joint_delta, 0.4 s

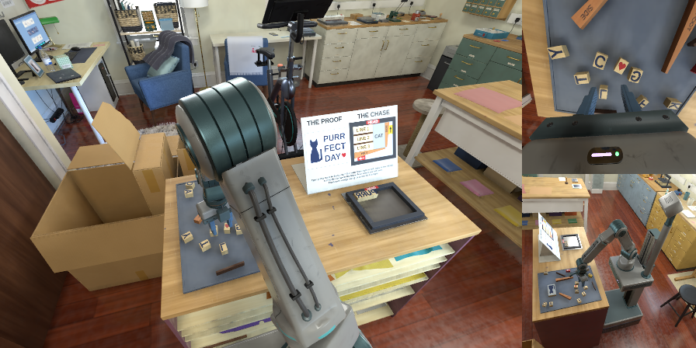R joints -29 29 -17 117 13 37 -14, 485 111 83, -1 -1 -100, 28 -96 0, 44. Torso joints 561. Base. Camera 4 127 719, 72 -21 -67, -29 -96 0

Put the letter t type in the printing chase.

R444524522474496497548500 B500500500
